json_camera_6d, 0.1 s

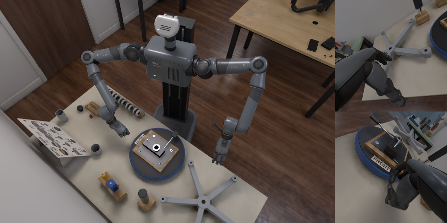R -301 150 1580, 1 53 85, 79 52 -33, 5, tips 17 30 107, 25 58 108, 6 45 65, -13 42 58. L 301 252 1395, 1 53 85, 33 -80 50, 96, tips 17 13 122, 29 -106 123, 6 -107 125, -18 -107 121. Base. Camera 1516, -1 -54 -84
{"right": {"position": [-0.301, 0.150, 1.580], "rotation": [0.614, -0.670, 0.418, 0.789, 0.516, -0.333], "gripper": 0.005, "thumb": [0.017, 0.030, 0.107], "index": [0.025, 0.058, 0.108], "middle": [0.006, 0.045, 0.065], "ring": [-0.013, 0.042, 0.058]}, "left": {"position": [0.301, 0.252, 1.395], "rotation": [-0.944, -0.271, 0.186, 0.329, -0.802, 0.499], "gripper": 0.096, "thumb": [0.017, 0.013, 0.122], "index": [0.029, -0.106, 0.123], "middle": [0.006, -0.107, 0.125], "ring": [-0.018, -0.107, 0.121]}, "base": [0.000, 0.000, 0.000]}

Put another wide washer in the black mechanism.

{"right": {"position": [-0.264, 0.179, 1.553], "rotation": [0.616, -0.667, 0.420, 0.788, 0.516, -0.336], "gripper": 0.000, "thumb": [0.018, 0.034, 0.106], "index": [0.025, 0.055, 0.107], "middle": [0.006, 0.045, 0.065], "ring": [-0.013, 0.041, 0.059]}, "left": {"position": [0.301, 0.252, 1.395], "rotation": [-0.944, -0.272, 0.185, 0.329, -0.802, 0.499], "gripper": 0.096, "thumb": [0.017, 0.013, 0.122], "index": [0.029, -0.106, 0.123], "middle": [0.006, -0.107, 0.125], "ring": [-0.018, -0.107, 0.121]}, "base": [0.000, 0.000, 0.000]}
